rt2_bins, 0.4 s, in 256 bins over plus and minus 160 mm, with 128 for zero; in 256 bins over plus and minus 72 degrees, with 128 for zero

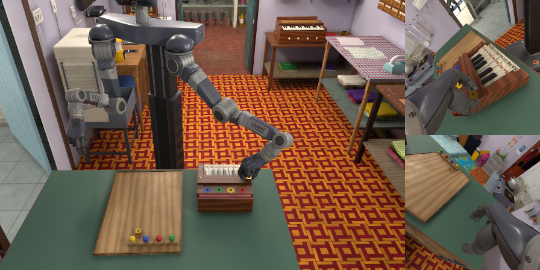R 440 -118 998, 0 0 -100, 86 50 0, 64, tips 15 7 125, 24 86 125, 6 86 125, -10 40 66, -22 39 59. L 270 622 937, 0 -1 -100, -38 92 -1, 18, tips 15 -30 124, 24 -62 126, 7 -65 126, -10 -43 56, -22 -42 51. Base. Camera 1336 857 1890, -76 -32 -56, -39 92 0

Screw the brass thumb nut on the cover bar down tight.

0 128 128 128 128 128 128 85 128 128 128 128 128 128 128 128 128 128 128 128 128 128 128 128 128 128 128 128 136 194 130 139 130 129 121 130 128 120 130 128 128 128 128 128 128 128 128 128
